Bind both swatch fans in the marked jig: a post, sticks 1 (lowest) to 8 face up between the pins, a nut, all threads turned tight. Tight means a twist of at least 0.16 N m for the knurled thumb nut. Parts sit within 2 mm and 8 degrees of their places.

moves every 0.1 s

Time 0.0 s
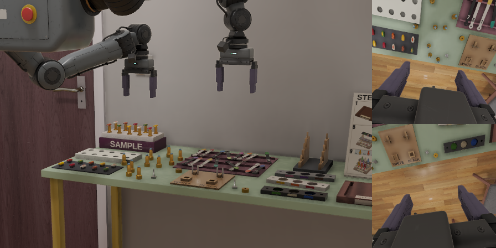C511 R539562707500600500592500461094e538457641 L459576777500600500592500461094e389550728

hold
hold
R503500498500501500500
R508500496501502499500
R514500495502503499500
R518501493502503499500
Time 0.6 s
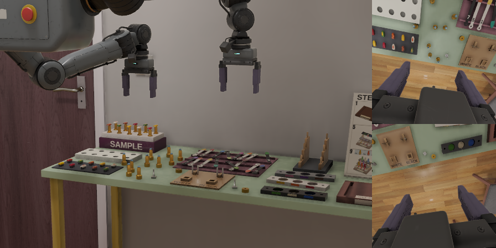C511 R542562705501600501591500459094e538459638 L459576777500600500592500461094e389550728

R522502490502504498500e501506484
R524504487503505498500e500507481
R525506484503506499500e501513478
R526510482503506499500
R525514482503506500500
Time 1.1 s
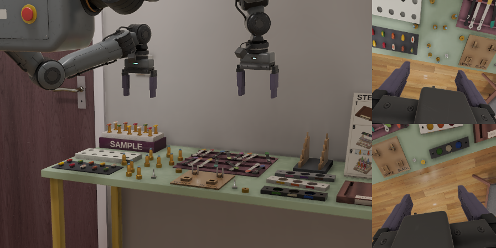C511 R554564698503600506587500451094e539465627 L459576777500600500592500461094e389550728

R521518481502505500500
R517522482502505500500e500527481
R513528485502504501500e501533486
R507533488501502503500e501535489
R502536493501500503500e501538494
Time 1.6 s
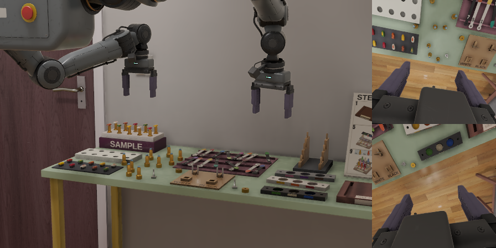C511 R564579688501600510582505443094e539482618 L459576777500600500592500461094e389549727

R496538499500498503500e500541500
R490538505500497503500e500539506
R486538512500495503500e499538511
R483537516499492503500e499535517
R481533522499490502500e499531522
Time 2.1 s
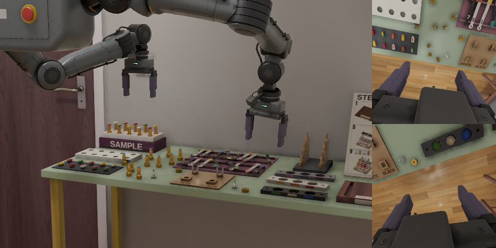C511 R558600692494599509587510451094e539504622 L459576777500600500592500461094e389550728

R479529527499489501500e499528527
R478526529499489501500e498525529
R480521530499488500500e498520532
R482516530498487498500e498515533
R484511531498487497500e497511533
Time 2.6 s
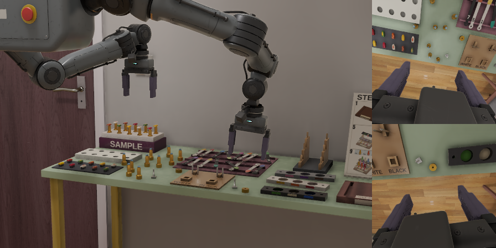C511 R547614708492600505595509472094e538516639 L459576777500600500592500461094e389550728

R486508529499487497500e497508531
R489505527499488497500e497505529
R492502524499489497500e497503527
R494500521499491497500e497500523
R496499517499493497500e497499519
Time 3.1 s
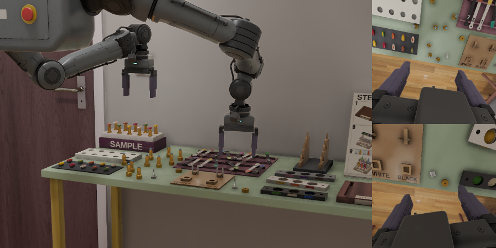C511 R542616722496600502600504492094e536519655 L459576777500600500592500461094e389550728

R497499513499494497500e498499515
R498499509499496498500
R498499505500498499500
R500499501500499499500
hold
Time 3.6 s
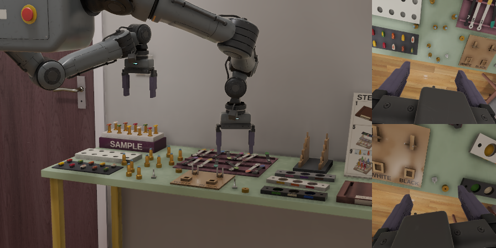C511 R540615727500600500600500500094e535519660 L459576777500600500592500461094e389550728

R500500500
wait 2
R500500499
R500500497 B501500501
R500500496 B502500502
R500500495500501500500 B503500503
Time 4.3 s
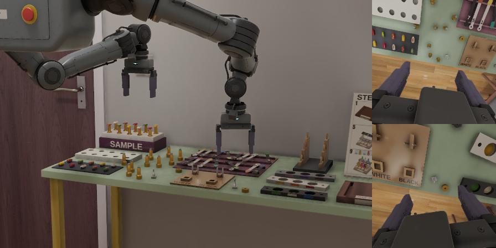C511 R540615727500600500600500501094e536519660 L459576777500600500592500461094e389550728

R500500493 B504500503
R501500492500501500500 B505500504
R501500491 B505500505
R500500489500501500500 B506500506
R500501487 B506500506
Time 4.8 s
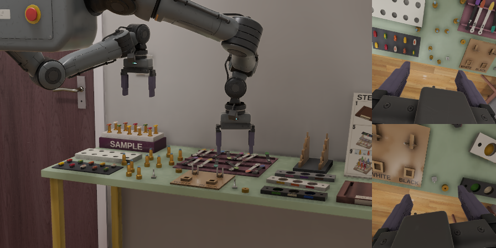C511 R540616727500600500600500501094e538518660 L458576781500600500593500463094e389550730

R501500487500502500500 B507500507
R500500485 B508500508
R500500484500502500500 B509500508
R501500483 B510499509
R501500481500502500500 B510499510
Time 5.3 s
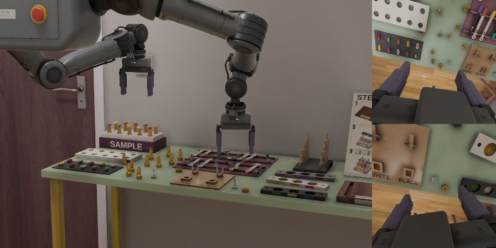C511 R541616727501600500600499501094e542515661 L456576788500600500594500466094e389550734

R501500480500502501500 B511500510
R500500479500502501500 B511500510
R500500478500503500500 B512500511
R501500476500503500500 B513500512
R501500476500502500500 B513500512
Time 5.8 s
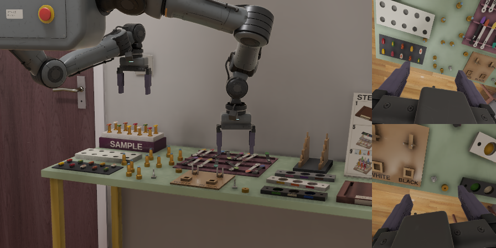C511 R541616726500600500600500500094e546511663 L453576795500600500595500470094e388550740

R501500475500502500500 B513500513
R500500473500503500500 B514500513
R500500473500503500500 B515500514
R501500473500503500500 B515500514
R501500472500503500500 B515500514
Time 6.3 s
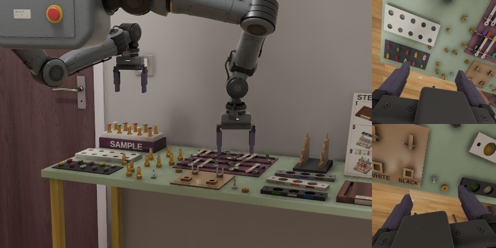C511 R541616727500600500600500500094e550503667 L448576806500600500597500476094e387550747

R500500471500503500500 B516500515
R500500471500503501500 B516500515
R501501471500503501500 B516500515
R501501469500503500500 B516499515
R500500469500503500500 B516499516
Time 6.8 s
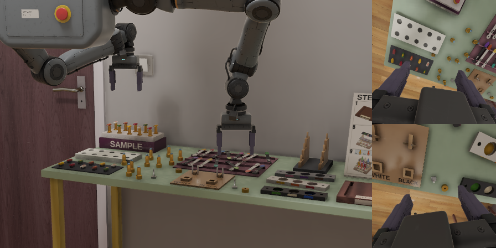C511 R541616726500600500600500500094e554494675 L443576817500600500598500481094e385550754

R501499469500503500500 B517500516
R500500469500503500500 B517500516
R500500470500503500500 B517500516
R501500468500503500500 B517500516
R501500469500503500500 B517500515
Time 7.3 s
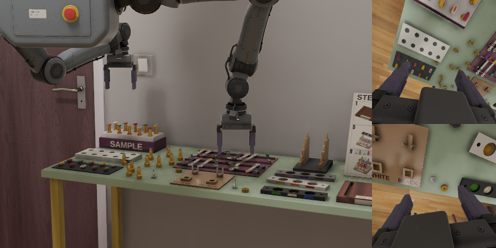C511 R541616727500600500600500500094e555483688 L437576829500600500599500487094e383550762

R500500469500503501500 B517500515
R500500469500504500500 B517500516
R500500469500504500500 B517500516
R500501469500503500500 B516500516
R501500470500503500500e498491493 B516500515
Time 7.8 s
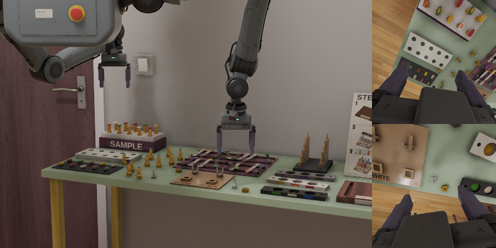C511 R541616727500600500600500500094e556476703 L430576839500600500600500493094e380550770

R500500470500503500500 B516500515
R501500472500503500500 B516500515
R500500471500503500500 B515500514
R501500472500503500500 B515499514
R501500472500503500500 B515499514
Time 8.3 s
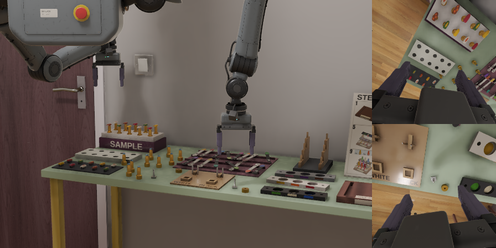C511 R541616727500600500600500499094e556472718 L423576849500600500600500499094e377550776

R501500474500502500500 B515500514
R499500474500502500500 B514500513
R500500476500503500500 B513500512
R501500476500503500500 B513500512
R500501477500502500500 B512500512
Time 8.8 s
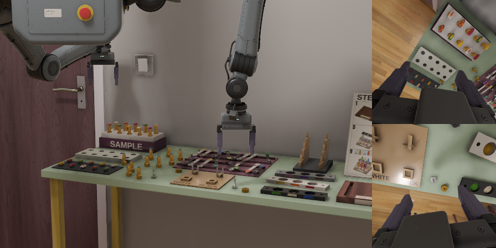C511 R541615727500600500600500499094e555471733 L417576856500600500600500504094e374550782

R500501479500502500500 B512500511
R501500478500502500500 B511500510
R501499480500502500500 B511500510
R500500482500502500500 B510500510
R500500483500502500500 B509500509
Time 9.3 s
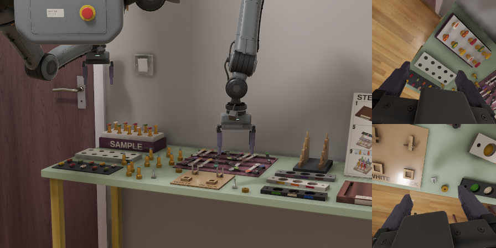C511 R541616727500600500600500499094e555474745 L410576863500600500600500508094e371550787

R500500484 B509500508
R501500485500501500500 B508500507
R500500488500502500500 B507500507
R500500487 B506499506
R500500490500501500500 B506499505
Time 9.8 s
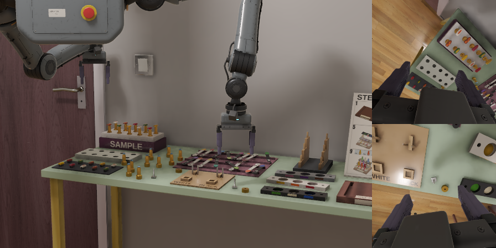C511 R541616727500600500600500499094e555476754 L407576867500600500599500511094e369550790

R501500491 B505500505
R500500493500501500500 B504500504
R499500493 B503500503
R501500495 B503500502
R500500497
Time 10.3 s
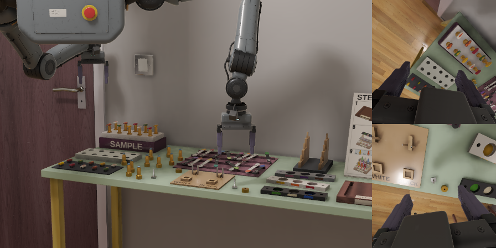C511 R541616728500600500600500500094e554478758 L405576869500600500599500512094e368550792

R499500499 B501500501
R500500498
hold
hold
R500508499500500500460
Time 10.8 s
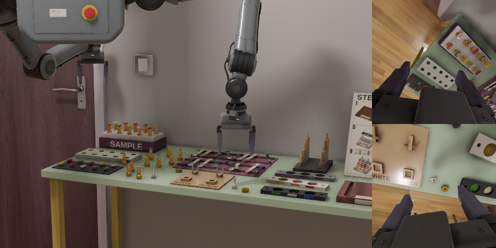C511 R541616727500600500600500500094e554479759 L405576869500600500599500512094e368550792

R499517499500500500460
R498528499500500500460
R499534499
R499530499500499500500
R500521500500499500460
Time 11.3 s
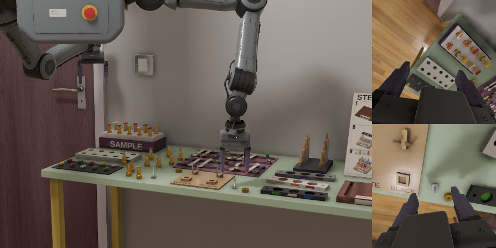C511 R540631727500600500600500501061e554494760 L404576870500600500599500512094e368550792

R501510500500500500460
R500503500500500500468
hold
hold
hold
hold
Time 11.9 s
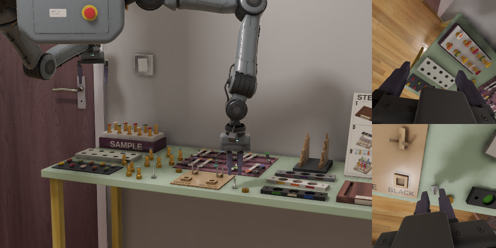C511 R540633727500600500600500501022e554497761 L404576870500600500599500512094e368550792

R500508501
R500517501
R500517501
R500511500
R501505500
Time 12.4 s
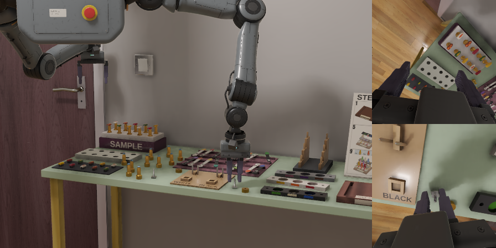C511 R540639727500600500600500501022e553503761 L404576870500600500599500512094e368550792

hold
hold
hold
R500500500500500500478
hold
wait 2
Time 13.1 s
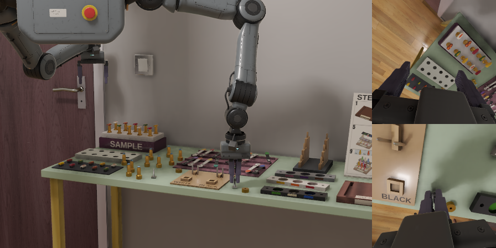C511 R541640727500600500600500501009e553504761 L404576870500600500599500512094e368550792

hold
hold
R500495500
R499487500
R496482502500504500500
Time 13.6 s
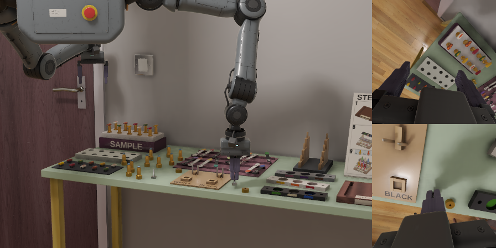C511 R540636727500600500600500500003e553501761 L405576869500600500599500512094e368550792

R489480506500510500500
R482485510500514500500
R477493512500515500500
R475499513500515500500
R474500513500516500500
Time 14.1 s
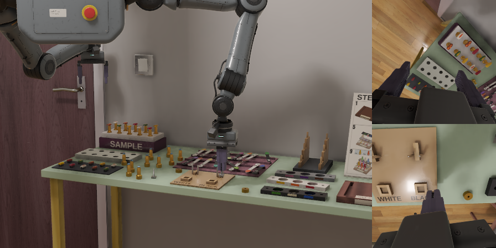C511 R531631733500600500597500476003e554495761 L404576869500600500599500512094e368550792

R478503511500513501500
R484509508500507501500
R491509504500503500500
hold
R500501500
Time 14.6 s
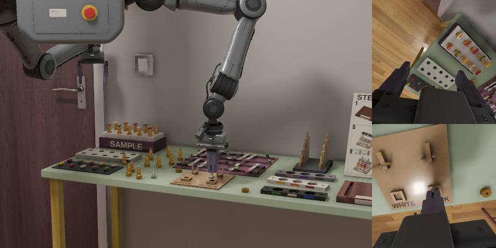C511 R523634736500600500593500463003e554499762 L404576870500600500599500512094e368550792

R501500500
hold
R500501500
R501504500
R501505500
R500505500
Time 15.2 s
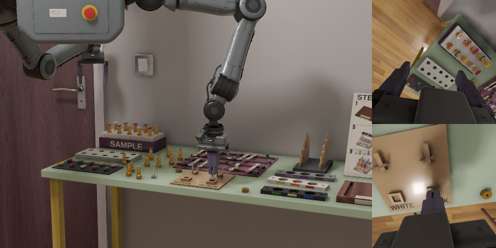C511 R523635736500600500593500463003e553500762 L404576870500600500599500512094e368550792

R500505500
R500505500
R500504500
R500502500
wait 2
R500501500500500500523
hold
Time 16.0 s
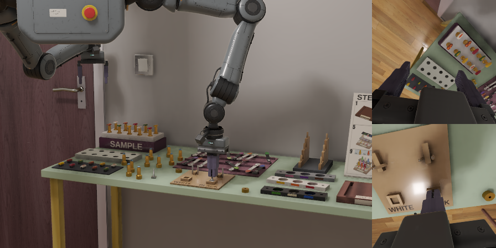C511 R523637736500600500593500463003e553502762 L405576870500600500599500512094e368550792

hold
hold
hold
R500500500
hold
hold
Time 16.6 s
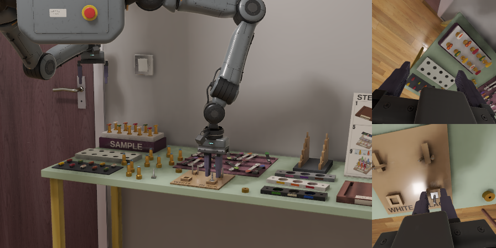C511 R523637736500600500593500463026e553502762 L405576870500600500599500512094e368550792

R500495500
R500486500
R502483507500491499500
R505486521500473499500
R507492533500459500500
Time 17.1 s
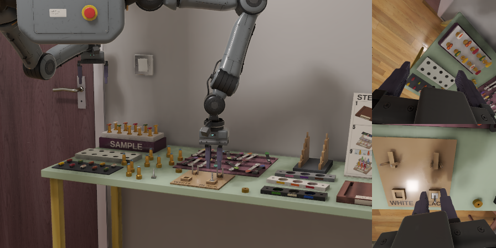C511 R525631742501600500600499490026e554494762 L404576869500600500599500512094e368550792

R509497540500452500500
R509499543500450500500
R509500545500449500500
R510500545500448500500
R510500545500448500500
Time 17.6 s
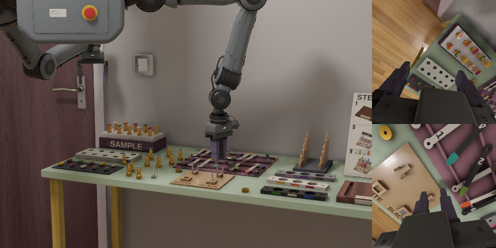C511 R530630767500600500563500577026e554488763 L404576870500600500599500512094e368550792

R509500544500449499500
R509500544500449499500
R509500545500449500500
R510500545500449500500
R509500545500448500500
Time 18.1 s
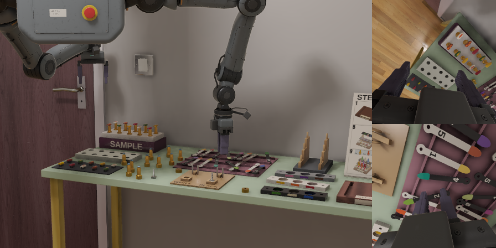C511 R535630789500600500480500598026e554491766 L405576870500600500599500512094e368550792

R509500544500448500500
R509500544500449500500
R509500544501449499500
R509501544501448499500
R510504544500448500500e492518521
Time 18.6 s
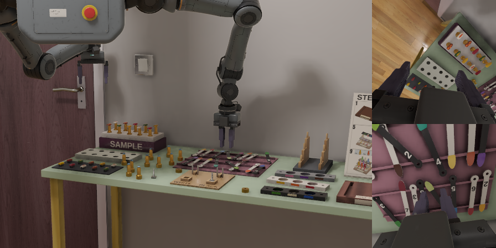C511 R540631814500600500407500536026e552500772 L405576869500600500599500512094e368550792

R508509536500460500500
R504515522501481499500
R501516506
R500508501500500500500
R501501500
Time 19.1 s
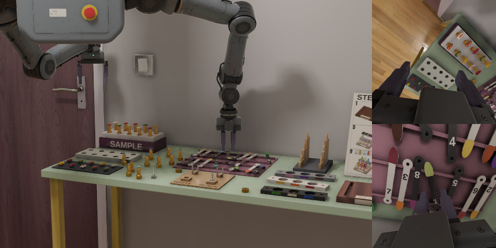C511 R542636825500600500400500500026e548508779 L404576870500600500599500512094e368550792

R501500500500500500500
hold
hold
R500505499
R501511498
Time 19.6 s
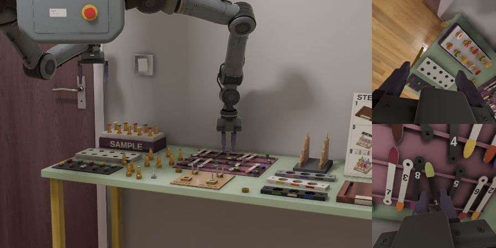C511 R543638824500600500400500500026e548508780 L405576870500600500599500512094e368550792

R501512498
R500510500
R500506500
hold
hold
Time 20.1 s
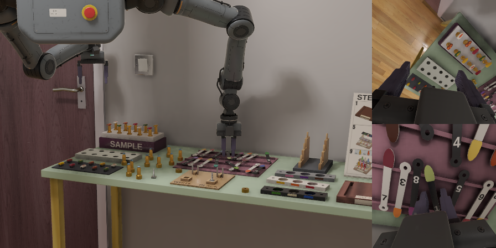C511 R543642824500600500400500500026e547511781 L404576869500600500599500512094e368550792

hold
R500500501500500500483
hold
hold
hold
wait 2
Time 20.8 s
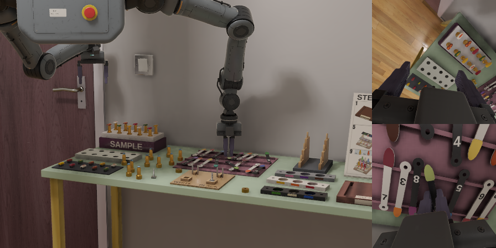C511 R543642824500600500400500500012e547511781 L404576870500600500599500512094e368550792

R500499500500500500496
R500499500500500500496
R500498500
R500490500
R500480498500503500500
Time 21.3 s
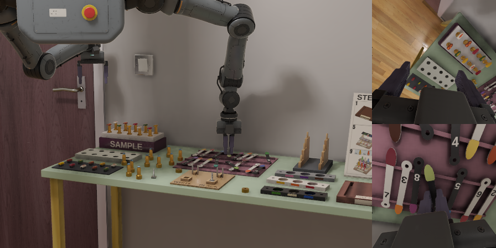C511 R543640824500600500400500500012e547510780 L404576869500600500599500512094e368550792

R498475488500516500500
R496476478500531500500
R494485469500541501500
R493495464500548501500
R493500462499551501500
